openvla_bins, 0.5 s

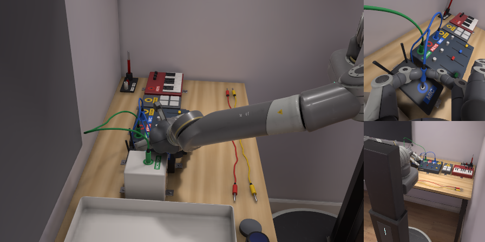R -86 57 1182, -40 12 91, 84 -35 42, 5, tips 0 -17 157, 30 121 160, 0 12 160, -30 123 158. Base. Camera 1564, 4 -84 -54

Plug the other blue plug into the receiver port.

139 134 114 78 141 112 0 128 128 128 128 128 128 128 128 128 128 128 128 128 128 128
